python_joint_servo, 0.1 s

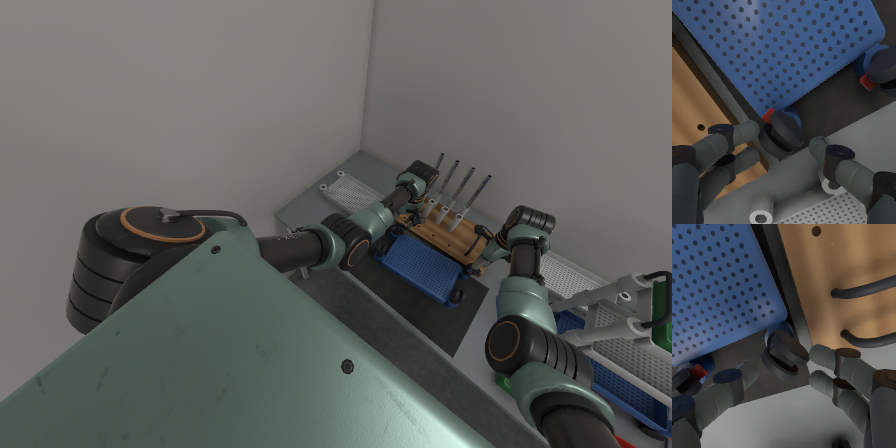R joints 45 -11 44 -8 -89 28, 631 -134 98, 0 0 -100, 94 -35 0, 39, tips 0 -29 145, 12 28 147, -12 28 147. L joints 43 -10 47 -8 -91 -32, 625 139 98, 0 0 -100, -78 63 0, 39, tips 0 28 145, 12 -27 147, -12 -27 146. Torso joints 769. Base. Head 37 55. Camera 113 44 768, 45 35 -82, 61 -79 0
right.servo_j([0.793, -0.185, 0.762, -0.134, -1.561, 0.487])
right.gripper.move(0.039)
right.move_thumb(0.000, -0.029, 0.145)
right.move_index(0.012, 0.028, 0.147)
right.move_middle(-0.012, 0.028, 0.147)
left.servo_j([0.756, -0.180, 0.828, -0.133, -1.589, -0.559])
left.gripper.move(0.039)
left.move_thumb(0.000, 0.028, 0.145)
left.move_index(0.012, -0.027, 0.147)
left.move_middle(-0.012, -0.027, 0.146)
torso.move(0.769)
base.move(0.000, 0.000, 0.000)
head.move(0.653, 0.960)

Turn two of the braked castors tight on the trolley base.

right.servo_j([0.796, -0.184, 0.755, -0.133, -1.556, -0.046])
right.move_thumb(0.000, -0.028, 0.145)
right.move_middle(-0.012, 0.028, 0.146)
left.servo_j([0.760, -0.179, 0.817, -0.131, -1.584, -0.017])
left.move_thumb(0.000, 0.029, 0.145)
